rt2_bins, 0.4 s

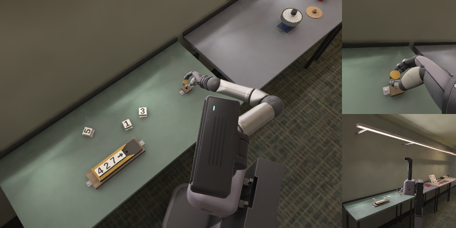R 298 -542 81, 60 22 -77, 34 -94 -1, 22, tips 12 21 104, 19 56 105, 5 56 105, -8 36 47. Base. Camera 122 226 1311, 14 -41 -90, -95 -32 0

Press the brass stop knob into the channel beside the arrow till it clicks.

0 128 129 129 128 128 128 233 128 128 128 128 128 128 128 128 128 128 128 128 115 170 159
